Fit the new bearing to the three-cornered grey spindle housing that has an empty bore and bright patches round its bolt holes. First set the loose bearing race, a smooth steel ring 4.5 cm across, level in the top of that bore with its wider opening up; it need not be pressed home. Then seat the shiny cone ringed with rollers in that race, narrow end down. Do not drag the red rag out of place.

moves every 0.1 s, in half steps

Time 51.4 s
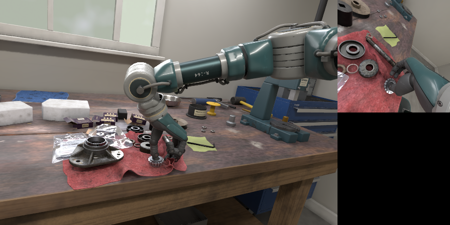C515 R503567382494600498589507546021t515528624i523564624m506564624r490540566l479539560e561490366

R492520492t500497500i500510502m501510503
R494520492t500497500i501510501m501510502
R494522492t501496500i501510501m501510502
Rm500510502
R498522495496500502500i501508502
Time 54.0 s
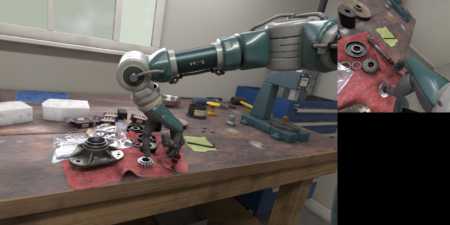C515 R499561380494600497589506546044t515522624i524582625m507579625r490540565l479539559e558486366

R475482487505500491500t500509499i499495500m500493498e458486488
R469488485505500491500t500495501i500499500m500501500r500500501l500499500e452498486
R472494486505500491500t499486502i500502501m500505501r500500502l500500502e459500485
R479496487504500494500t500486501i500502500m500505501
R487498490503500497500t500492500i500501500
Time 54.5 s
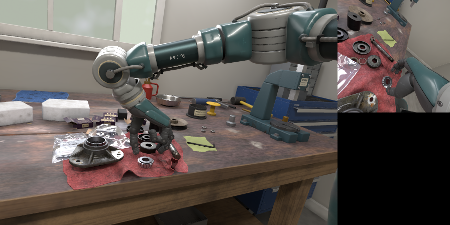C515 R493558377501600501589498546049t515515624i523580625m507580625r490540566l479539560e548484362

hold
hold
hold
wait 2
R500500500
hold
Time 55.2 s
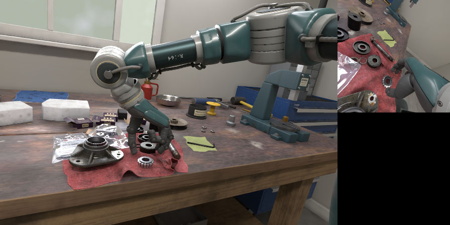C515 R493558377502600501589498546051t515514624i523580625m507580625r490540566l479539560e547484362

hold
hold
R499514494
R499526494
R498528495
